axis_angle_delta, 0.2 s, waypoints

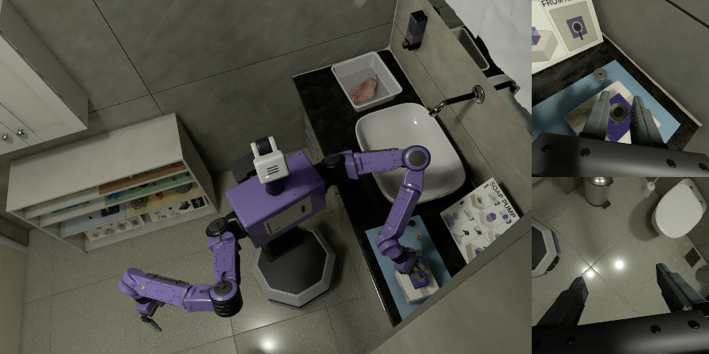R 193 -570 321, 43 1 -90, 65 -70 30, 94. L 528 345 147, 70 36 -62, 46 -89 0, 30. Base. Camera 664 -180 1705, -48 12 -87, 48 86 -14

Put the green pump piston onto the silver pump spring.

right position: 0.0 0.0 0.0
left position: -1.6 0.0 1.8; rotation: 0.00 0.00 1.00 4.5
base: 0.0 0.0 0.0
